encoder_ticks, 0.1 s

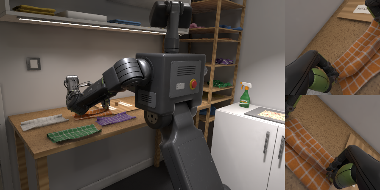R joints 53 1 -40 65 18 -79 31, 624 -21 48, -10 2 -99, 99 10 -10, 0, tips 16 36 123, 21 48 125, 3 44 125, -13 47 121, -28 49 109. L joints 55 17 -33 62 39 -74 0, 652 172 56, -9 1 -100, -94 34 9, 0, tips 16 -42 121, 22 -48 125, 6 -42 123, -13 -47 122, -28 -49 109. Torso joints 463. Base. Camera -583 695 453, 73 -64 -22, -66 -75 3
2653,2061,1595,2788,2256,1146,2401,0,16,36,123,21,48,125,3,44,125,-13,47,121,-28,49,109,2674,2246,1667,2757,2491,1210,2053,0,16,-42,121,22,-48,125,6,-42,123,-13,-47,122,-28,-49,109,463,0,0,2048

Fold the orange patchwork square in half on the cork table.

2669,2049,1599,2729,2263,1176,2385,0,19,66,109,19,28,115,5,38,120,-13,47,121,-28,49,109,2698,2219,1661,2677,2487,1241,2026,0,19,-66,109,19,-29,116,5,-38,120,-13,-47,122,-27,-49,109,463,0,0,2048
